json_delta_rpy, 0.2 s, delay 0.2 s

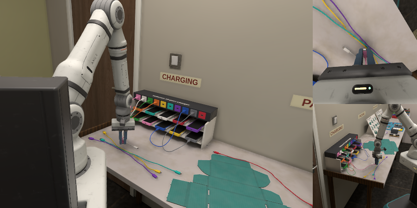R 364 -212 49, 0 0 -100, 3 100 0, 11. Base. Camera -480 -135 537, 91 -26 -31, -25 -97 7

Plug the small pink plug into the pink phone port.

{"arm": {"position": {"x": 21.2, "y": -30.4, "z": -2.1}, "rotation": {"roll": 0.1, "pitch": 0.0, "yaw": 11.2}, "grip": 0.05}}
